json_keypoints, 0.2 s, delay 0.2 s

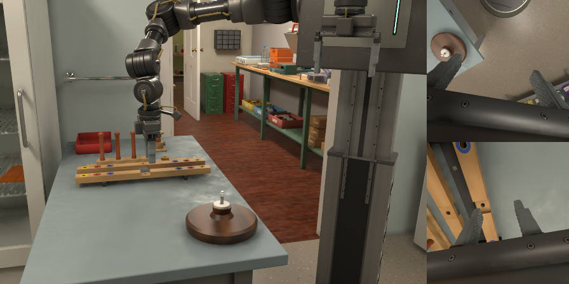R 336 -556 915, 0 0 -100, 68 73 0, 51. L 317 -1 1215, 0 0 -100, 0 100 0, 110. Base. Camera 1265 197 1300, -84 -48 -27, -50 87 1
{"right": {"points": [335.7, -555.8, 1035.3, 311.9, -582.1, 915.3, 360.1, -530.0, 915.4]}, "left": {"points": [316.9, -0.5, 1335.3, 316.9, 64.5, 1215.3, 317.0, -65.5, 1215.3]}, "base": [0.0, 0.0, 0.000]}

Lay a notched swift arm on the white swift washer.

{"right": {"points": [320.7, -592.8, 1009.3, 295.8, -617.5, 889.1, 346.4, -567.7, 889.4]}, "left": {"points": [317.2, -0.4, 1335.2, 317.2, 64.6, 1215.2, 317.4, -65.4, 1215.2]}, "base": [-0.4, 0.0, 0.000]}
